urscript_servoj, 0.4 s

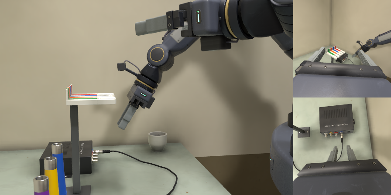R joints -38 54 -25 90 24 17 147, 585 31 111, 43 28 -86, 55 -84 0, 30. L joints 54 -17 -4 142 87 73 40, 348 297 351, 93 -37 -7, -37 -93 3, 110. Torso joints 526. Camera 163 801 302, 40 -91 -13, -91 -41 0
servoj([-0.6606, 0.9487, -0.4285, 1.5699, 0.4220, 0.2919, 2.5710]) # right
rq_move(186) # right
servoj([0.9455, -0.3043, -0.0751, 2.4737, 1.5121, 1.2699, 0.7022]) # left
rq_move(0) # left
set_torso([0.526])

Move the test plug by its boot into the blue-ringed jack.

halt
